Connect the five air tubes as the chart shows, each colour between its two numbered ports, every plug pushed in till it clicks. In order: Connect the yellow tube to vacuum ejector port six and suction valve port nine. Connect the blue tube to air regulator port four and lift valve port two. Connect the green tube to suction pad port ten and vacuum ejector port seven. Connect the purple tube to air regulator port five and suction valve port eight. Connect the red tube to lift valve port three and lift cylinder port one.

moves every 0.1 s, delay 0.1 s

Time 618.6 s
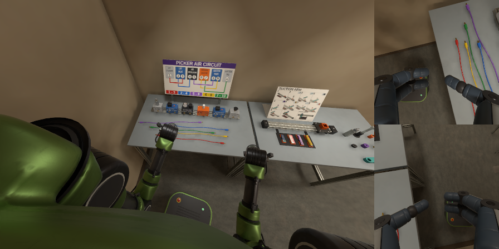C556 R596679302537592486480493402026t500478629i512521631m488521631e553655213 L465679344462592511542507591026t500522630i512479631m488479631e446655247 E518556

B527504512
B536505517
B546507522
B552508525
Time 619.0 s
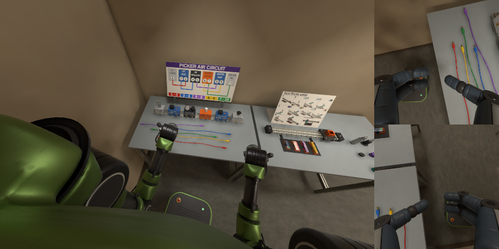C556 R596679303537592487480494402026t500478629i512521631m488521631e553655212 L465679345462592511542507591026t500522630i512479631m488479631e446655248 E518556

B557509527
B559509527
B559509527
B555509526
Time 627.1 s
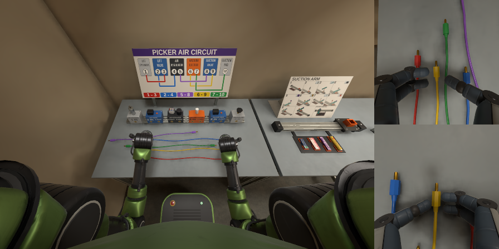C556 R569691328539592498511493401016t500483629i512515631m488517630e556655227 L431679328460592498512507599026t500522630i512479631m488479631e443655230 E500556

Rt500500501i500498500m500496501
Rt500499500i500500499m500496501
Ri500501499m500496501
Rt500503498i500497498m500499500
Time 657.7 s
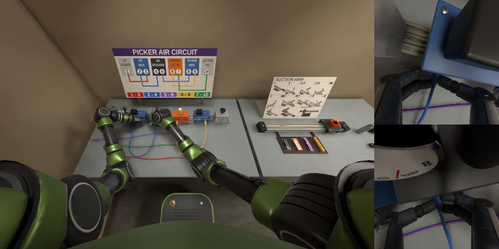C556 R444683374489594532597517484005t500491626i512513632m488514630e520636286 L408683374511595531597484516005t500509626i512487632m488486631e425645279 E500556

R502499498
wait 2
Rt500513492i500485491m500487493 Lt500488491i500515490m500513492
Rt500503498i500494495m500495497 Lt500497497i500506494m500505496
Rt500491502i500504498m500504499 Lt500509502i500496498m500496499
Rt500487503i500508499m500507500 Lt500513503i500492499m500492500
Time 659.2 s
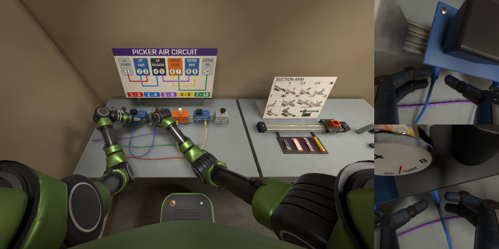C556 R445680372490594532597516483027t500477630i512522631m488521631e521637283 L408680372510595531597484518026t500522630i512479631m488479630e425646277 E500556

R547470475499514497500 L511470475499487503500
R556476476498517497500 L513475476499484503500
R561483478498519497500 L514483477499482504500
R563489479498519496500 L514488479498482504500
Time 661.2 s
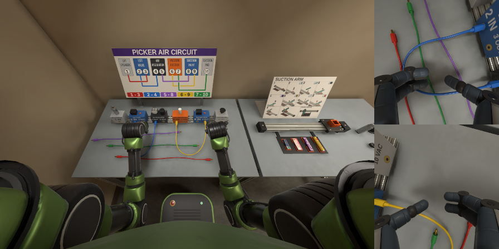C556 R548671341534594508531496405027t500477629i512521631m488521631e554655245 L427671341465593508533504594026t500522630i512479631m488479630e444656243 E500556

R558509485498518496500 L511509485499483503500
R546507488499514496500 L509508488499487503500
R531505491499509497500 L506505492500491502500
R515503495
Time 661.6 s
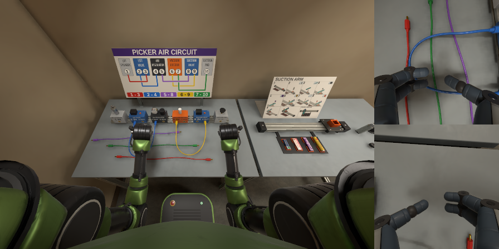C556 R567674336538592498512493401027t500477629i512521631m488521631e555656241 L431674337461592499514507599026t500522630i512479631m488479630e444656241 E500556

R505501498 L501501498500498500500
hold
hold
L500499499
hold
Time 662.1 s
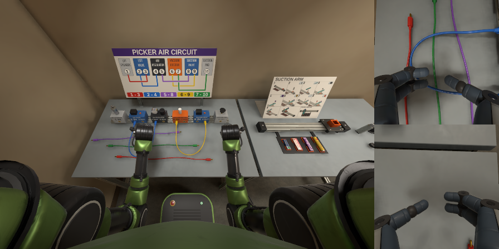C556 R570675335539592497509493401027t500477629i512521631m488521631e555656240 L431674336460592498511507599026t500522630i512479631m488479630e444656240 E500556

hold
hold
L499500498
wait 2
L500499499
hold
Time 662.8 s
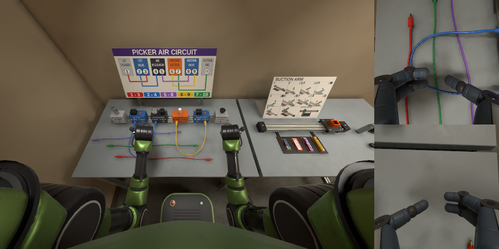C556 R569675335539592497509493401027t500477629i512521631m488521631e555656240 L431674336460592498511507599026t500522630i512479631m488479630e444656240 E500556

B500501500
B500507500
B500519500
B500533500
B500546501
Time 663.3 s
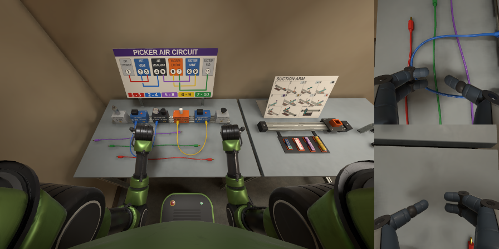C556 R568675335539592497509493401027t500477629i512521631m488521631e554656240 L430674336460591498511507599026t500522630i512479631m488479630e443656240 E500556

B500555501
B500562501
B501565501
B501564501
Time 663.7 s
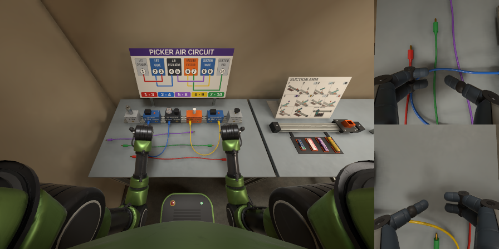C556 R569674335540592497509493401027t500477629i512521631m488521631e558656240 L431674336460592498511507599026t500522630i512479631m488479630e448656240 E500556

B500559500
B500552500
B500542501
B500529501
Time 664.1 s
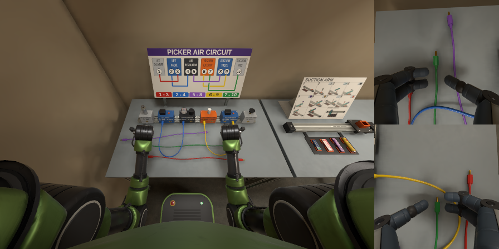C556 R570674335540592497509493401027t500477629i512521631m488521631e558656240 L432674336461592498511507599026t500522630i512479631m488479630e448656240 E500556

B500514500
hold
hold
hold
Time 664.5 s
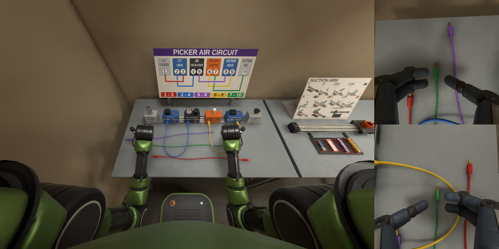C556 R570675335540592497509493401027t500477629i512521631m488521631e556656240 L432674336460592498511507599026t500522630i512479631m488479630e445656240 E500556

hold
hold
hold
hold
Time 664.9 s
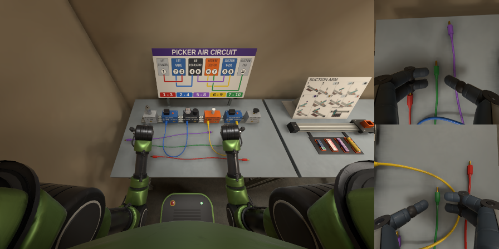C556 R570675335540592497509493401027t500477629i512521631m488521631e555656240 L431674336460592498511507599026t500522630i512479631m488479630e444656240 E500556

hold
R501506498 L501506498
R500513496 L500513498
R499522495 L500522497
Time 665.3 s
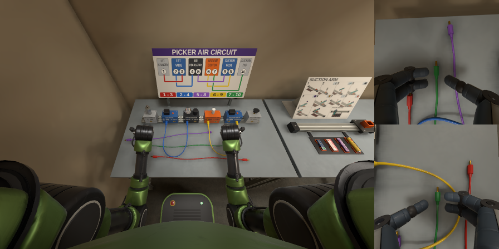C556 R569676335539592497509493401027t500477629i512521631m488521631e555656240 L431675336460592498511507599026t500522630i512479631m488479630e444656240 E500556

R499527494 L499527496500499500500
R499530495 L500531496
R500531496 L500531497
R500526497 L501526498
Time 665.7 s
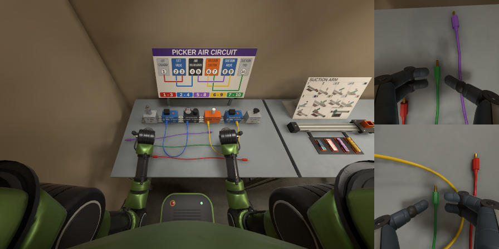C556 R569685334540592497509493401027t500477629i512521631m488521631e555655236 L431685335460592498510507599026t500522630i512479631m488479630e444655236 E500556

R500520498 L500519499
R500511499 L500511499
hold
hold
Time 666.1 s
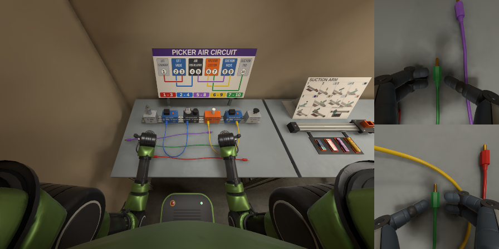C556 R569691334540592497509493401026t500478629i512521631m488521630e555655234 L431691335460592498510507599026t500522629i512479631m488479630e444655234 E500556

L500502499t500501500m500500501
hold
Rt500504501i500495500m500496501 Lt500496500i500504500m500504501
R499501499 L500501499i500505500
R498501499t500504501i500495500m500495501 L499500499i500505500m500504501
Rt500505500i500494499m500496500 L499501500t500496501i500505500m500504501
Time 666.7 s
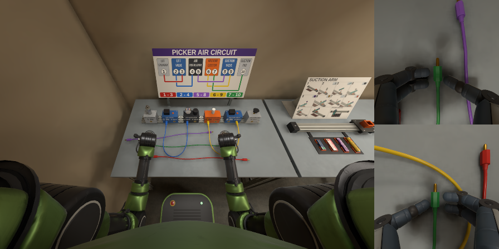C556 R569691334539592497509493401021t500480629i512518631m488519630e555655234 L431691335460592498510507599021t500519629i512481631m488481630e444655235 E500556

R499503499t500505500i500495500m500495501 Lt500496500i500505500m500504501
Rt500505500i500495500 L500502500t500495500i500505500m500504501
Rt500501500i500499500m500496501 Lt500495500i500505500m500504501
Rt500499500i500500499m500496501 Lt500501500i500500499m500504501
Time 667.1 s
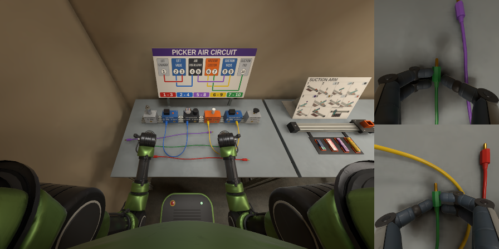C556 R569691334539592497509493401011t500485629i512513631m488514630e555655234 L431691335460592498510507599012t500515629i512486631m488485630e444655235 E500556

Rm500496501 Li500499499m500504501
Rt500503498i500497498m500499500 Lt500497498i500504498m500501500
Rt500511494i500491496m500494498 Lt500488493i500510495m500505497
Rt500518488i500486493m500490494 Lt500481488i500515493m500510495
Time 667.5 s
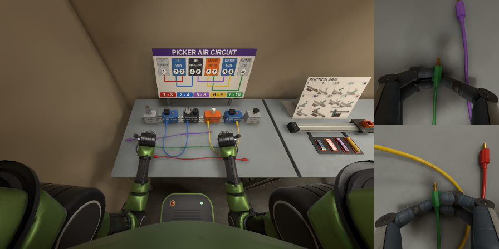C556 R569691334539592497509493401010t500485629i512513630m488512629e555655234 L431691335460592498510507599010t500515629i512487630m488488629e444655235 E500556

Rt500518487i500485491m500487493 Lt500482487i500516491m500512494
R500502500t500516489 Lm500513494
hold
Rt500514491 Lt500485490
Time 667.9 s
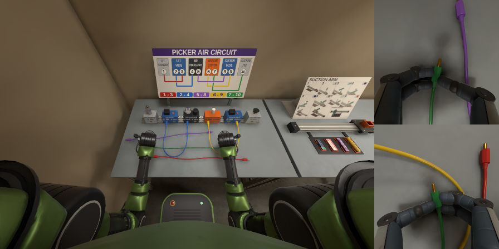C556 R569691334539592497509493401006t500490626i512513631m488513629e555655234 L431691335460592498510507599005t500510626i512487632m488487629e444655235 E500556

hold
R500499500 L500497499
R500495500 L500493498
R500490500 L500482493
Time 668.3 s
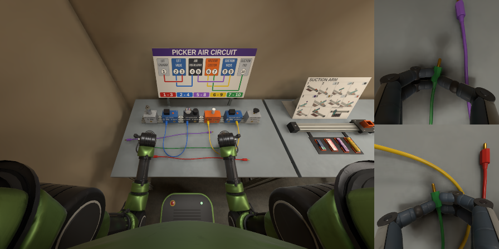C556 R569691334539592497509493401006t500490626i512512631m488513630e555655234 L431691335460592498510507599005t500510626i512487632m488488629e444655235 E500556

R500485499t500513492i500486491m500487493 L500471486t500488492i500514491m500511494
R499480498t500510495i500488493m500490495 L500462470t500490494i500513492m500509495
R499477498501499500500t500509495 L502459457t500489494m500510495
R500475499501497501500 L507460448500502499500t500487492i500515491m500511494
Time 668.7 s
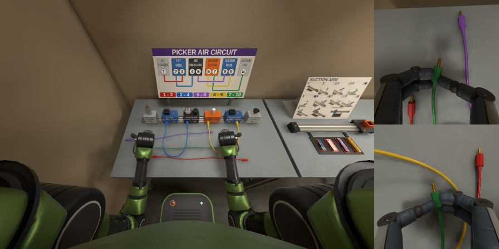C556 R569686333539592497509493401006t500490626i512512631m488513630e555655234 L431681329460592498510507599005t500510626i512487632m488487630e443655231 E500556

R502476501501494501500t500510495 L515461448500505499500t500486490i500516490m500513493
R506479502501489503500 L529461459500511498500t500485489i500517489m500514492
R510483504502485504500 L541460475500515498500
R515487504502481505500 L552463493499518498500
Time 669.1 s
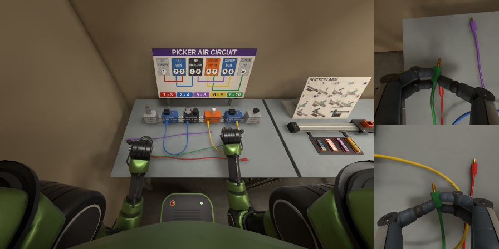C556 R570678335538593502518495402006t500490626i512513631m488513630e555655236 L437668313462592502518505598005t500510626i512487632m488487630e440653219 E500556

R519489506503480505500 L559468505499519498500
R522493506503480505500 L562477513500520497500
R524495507503481505500 L564483516501520495500
R526497507503482505500 L564488518502519495500
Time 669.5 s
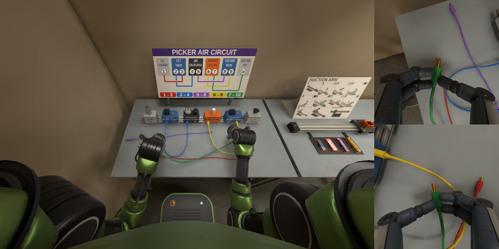C556 R576675337530594513540499408005t500490626i512513631m488513630e554655235 L457657315465593511540505592005t500510626i512487632m488487630e438654228 E500556

R527497507503483505500 L565491520501519495500
R528498507503484505500 L566494522501518496500
R528498507503484505500 L566496523501517496500
R528499507502484504500 L566497523501517496500
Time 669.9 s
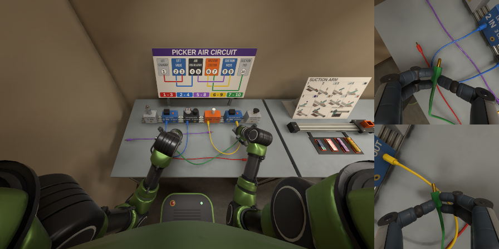C556 R585674340521595521558505419005t500490626i512513631m488513630e554656239 L479655322472594519559501581005t500510626i512487632m488487630e444656241 E500556

R528499507502484504500 L566498523501517496500
R529500507502484504500 L565499524501516496500
R529500508502484504500 L565500524502516497500
R529500509502484504500 L564502525502516496500
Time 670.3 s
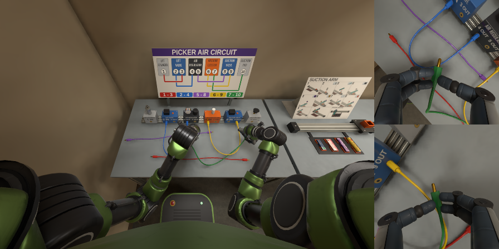C556 R594674342512596527572510431005t500490626i512513631m488513630e558655246 L501654330479595524573499568005t500510626i512487632m488487630e453655252 E500556

R528501509502484504500 L564504526502517496500
R528502510503484504500 L563507527501517496500
R527503512503484504500 L561511528501518496500
R527504515503483505500 L559516530501518496500
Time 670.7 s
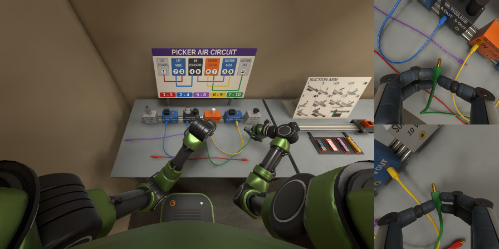C556 R604675346501595531583516447005t500490626i512513631m488513630e565654255 L523656339487595529585495553005t500510626i512487632m488487630e463651261 E500556

R525505517502482505500 L556521531501518496500
R523507519502482505500 L551528533502519496500
R520509522502482504500 L545534535502519495500
R517511525503483504500 L536543535502519495500
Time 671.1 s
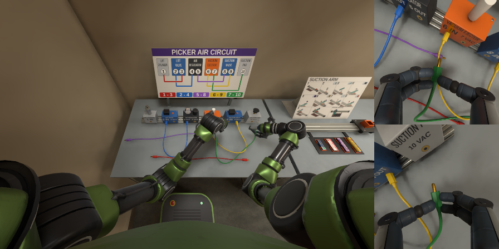C556 R612678352489594533591523466005t500490626i512513631m488513630e576650264 L542664350497595531594492533005t500510626i512487632m488487630e471647269 E500556

R513512526503483504500 L527547534501517495500
R508511523502487504500t500511494i500487493m500489494 L516544528501513496500
R503508517502491502500 L507535521501509497500
R500504509501495501500 L501521512501505498500
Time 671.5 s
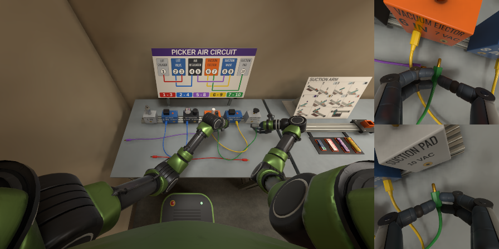C556 R616682361478592532595528484005t500490626i512513632m488513630e586643275 L552679361507595532598488515005t500510626i512487632m488487630e474643275 E500556

R499501503t500510494
L499501500501501499500t500488493i500514492m500511494
Lt500490494i500513492m500509495
hold
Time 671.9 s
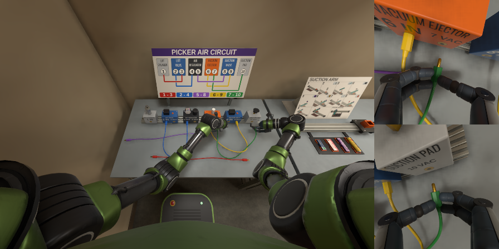C556 R617683362477592532595529487005t500490626i512513632m488513631e588641278 L552683363509594532598487512005t500510626i512487632m488487630e474643277 E500556

hold
hold
R498499499 L498499500
R497498498
hold
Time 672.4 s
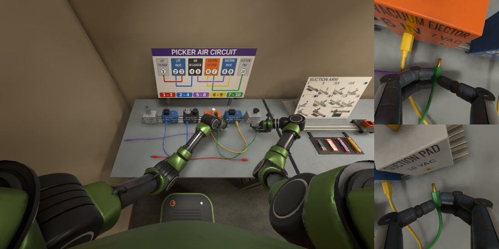C556 R617683362477592532595529487005t500490626i512513632m488513631e588641278 L552683363509594532598487512005t500510626i512487632m488487630e474643277 E500556

hold
R499499499
hold
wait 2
R499499502 L499499501500500505500
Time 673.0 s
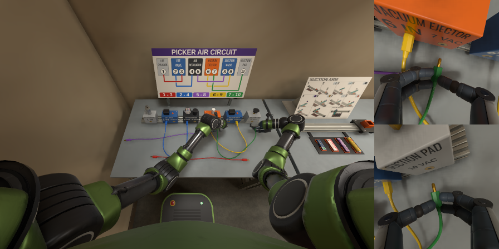C556 R616683362477592532595529487005t500490626i512513632m488513631e588641278 L552683363509594532598487512005t500510626i512487632m488487630e474643277 E500556

R499499504 L499499504500500510500
R499499507500501500500 L500499506500499514500
R499499507499501500500 L500500506500499514500
R499499507 L500500506500499514500
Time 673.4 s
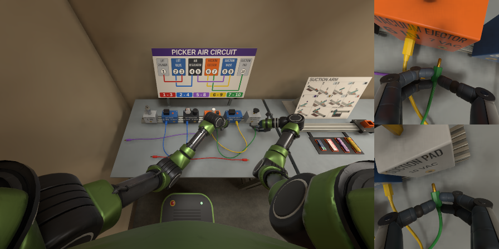C556 R616683364477592532595529486005t500490626i512513632m488513631e588640279 L552683365498595532599498512005t500510626i512487632m488487630e477640279 E500556

R499498507499501500500 L499499506500499514500
R499498508 L499499507
R499498509 L499499509500500505500
R499499509 L499499509
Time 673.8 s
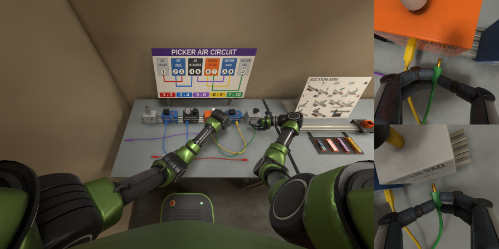C556 R616683367477592532595529485005t500490626i512513632m488513631e589639281 L552683367484593532598512513005t500510626i512487632m488487630e483635283 E500556

R498499510 L499499510
R499498510 L499498510500500500500
R499498510 L499499510
R499499511t500511493i500487492 L499499511t500489493m500510494
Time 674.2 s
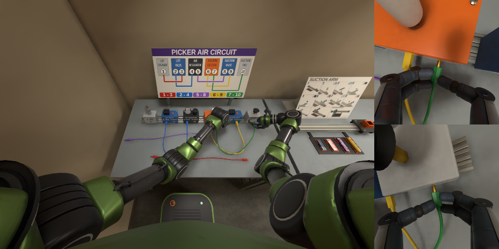C556 R616683370477592531595529485005t500490626i512512632m488513631e590637283 L552683371484593532598513513005t500510626i512487632m488487630e485633286 E500556

R499499513t500513492i500486491m500487493 L499499513t500487492i500515491m500512493
R499499513t500514491i500484490m500486492 L499499513t500486491i500516490m500513493
R500499513501500499500t500515490i500483489m500485491 L499499514t500485490i500517489m500514492
R500499512
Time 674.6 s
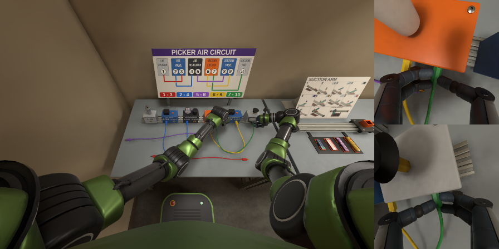C556 R616683374477592531595529485005t500490626i512513632m488513631e591635288 L552683374483593531598513513005t500509626i512487632m488487630e486631290 E500556

R500499508
R500499504 L499499506
R500499501 L499499502
R500499499 L499499500
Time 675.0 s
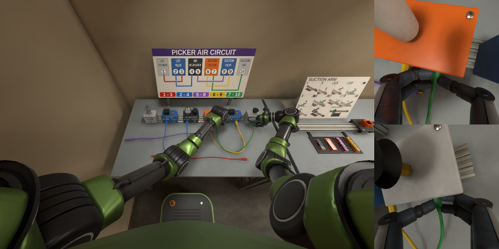C556 R616683375477592532595529485005t500490626i512513632m488513630e591635288 L552683375484593532598513513005t500509626i512487632m488487630e486630291 E500556

R500499497 L499499498
R499499497
hold
L498499499
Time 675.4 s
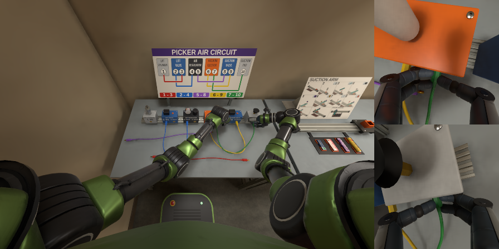C556 R616683373477592532595528485005t500490626i512513632m488513630e591636285 L552683373484593532598513513005t500509626i512487632m488487630e486631288 E500556

Rt500513491i500484490m500486492
Rt500510494i500487492m500489494
Rt500509495i500488493 Lt500486490
Rt500504498i500493495m500494497 Lt500492494i500511492m500509495
Rt500493502i500503498m500504499 Lt500503501i500501497m500499499
Rt500486503i500511499m500510500 Lt500512503i500493498m500493500
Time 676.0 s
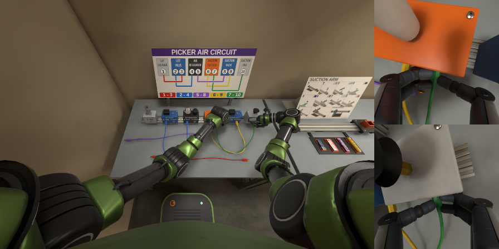C556 R616683373477592532595528485005t500490626i512512632m488513631e590636285 L551683373484593532598513513005t500509626i512487632m488487630e485631288 E500556

Rt500485503i500512499m500511500 Lt500513504i500491499m500491501
Rt500489502 Lt500513503i500491500m500492501
Rt500495501i500504500 Lt500505502i500496501m500496501
Rt500499500 Lt500501500m500499500
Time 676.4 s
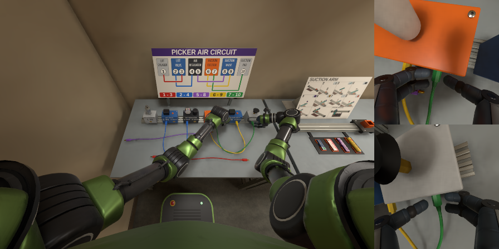C556 R616683372477592532595528485030t500476629i512523630m488523631e590636285 L551683373484593532598513513025t500522629i512480630m488480630e485631288 E500556

R499497498 L499497498
R497487494500501500500 L495488493500498500500
R494477488500503499500 L488477488500496500500
R487469483499507498500 L473469483501492500500
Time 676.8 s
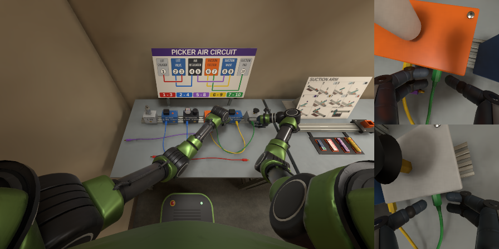C556 R616682372477592532595528485032t500475629i512524630m488524631e590636284 L551682372484593532598513513027t500523629i512478631m488478631e485632287 E500556

R480468479498511497500 L458467480501487500500
R473473479498515496500 L444473479501483500500
R470479480498517495500 L438479481501481500500
R469486483498517495500 L435486483501480501500
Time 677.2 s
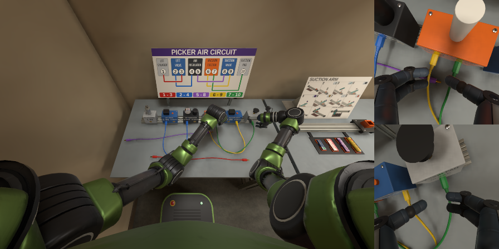C556 R611672366484593533593525474032t500475629i512524630m488524631e583643277 L539672367480593530596512526027t500523629i512479631m488478630e478639281 E500556

R469490485497517495500 L434491486501479501500
R469494486497518495500 L433494486501479501500
R469496486497518495500 L432496487501478501500
R468497487498518495500 L432497488501478501500
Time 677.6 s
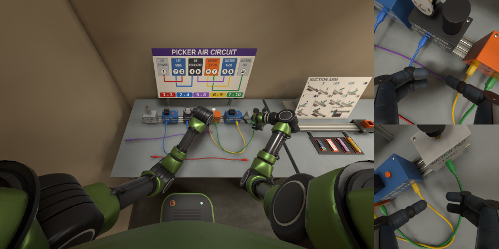C556 R601668361497595531587518454032t500475629i512524630m488524631e573649268 L517668362474593526587511548027t500523629i512479631m488478630e468646274 E500556

R468498488498518495500 L432499489501478501500
R468500489498518495500 L432500490501479501500
R469501491498518495500 L432501490501479501500
R469501493498518494500 L432502491501479501500
